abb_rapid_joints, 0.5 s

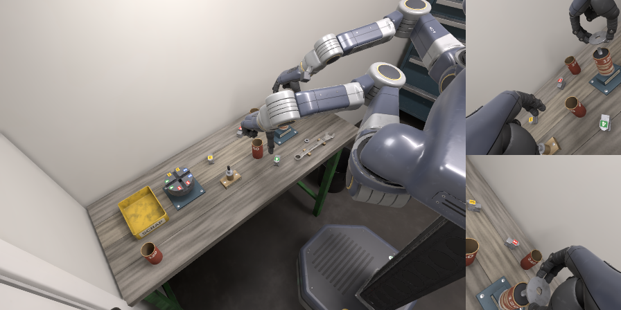R joints 28 98 -91 98 67 -66 58, 522 -26 184, 0 0 -100, 94 33 0, 36, tips 15 21 124, 23 71 125, 7 72 125, -10 41 58, -21 40 52. L joints -56 91 76 126 -63 -94 -78, 422 200 210, 0 0 -100, -98 20 0, 88, tips 15 5 124, 24 -98 125, 6 -98 125, -9 -40 66, -22 -39 60. Torso joints 544. Base. Camera 20 582 800, 54 -36 -76, -64 -76 -9
T_ROB_R: MoveAbsJ [27.6,97.9,-91.1,98.0,66.7,-65.9,58.3], vmax, fine, tool0;
T_ROB_R: g_MoveTo 35.5;
T_ROB_R: Set_thumb [15.4,20.8,124.2];
T_ROB_R: Set_index [23.4,71.0,125.1];
T_ROB_R: Set_middle [6.6,71.5,125.1];
T_ROB_R: Set_ring [-9.7,41.2,58.0];
T_ROB_R: Set_little [-21.2,40.0,52.2];
T_ROB_L: MoveAbsJ [-55.6,91.5,76.0,125.7,-62.7,-93.9,-77.8], vmax, fine, tool0;
T_ROB_L: g_MoveTo 87.6;
T_ROB_L: Set_thumb [15.1,4.6,124.3];
T_ROB_L: Set_index [23.9,-98.0,125.5];
T_ROB_L: Set_middle [5.9,-98.1,125.4];
T_ROB_L: Set_ring [-9.5,-40.1,65.6];
T_ROB_L: Set_little [-21.5,-39.0,60.0];
Set_torso [543.9];
Set_base [0.0,0.0,0.0];

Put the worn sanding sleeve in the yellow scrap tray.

T_ROB_R: MoveAbsJ [44.3,97.3,-89.8,104.3,71.3,-60.6,46.3], vmax, fine, tool0;
T_ROB_R: g_MoveTo 19.7;
T_ROB_R: Set_thumb [17.2,40.2,120.1];
T_ROB_R: Set_index [22.7,60.2,123.4];
T_ROB_R: Set_middle [5.8,62.4,123.0];
T_ROB_R: Set_ring [-10.7,42.5,56.3];
T_ROB_R: Set_little [-21.1,40.8,51.4];
T_ROB_L: MoveAbsJ [-67.7,88.5,78.5,112.9,-59.1,-85.7,-64.9], vmax, fine, tool0;
T_ROB_L: Set_thumb [15.2,4.5,124.3];
T_ROB_L: Set_index [23.9,-98.2,125.4];
T_ROB_L: Set_middle [5.8,-98.3,125.3];
T_ROB_L: Set_ring [-9.5,-40.1,65.5];
T_ROB_L: Set_little [-20.8,-39.0,59.8];
Set_base [0.1,0.1,0.0];
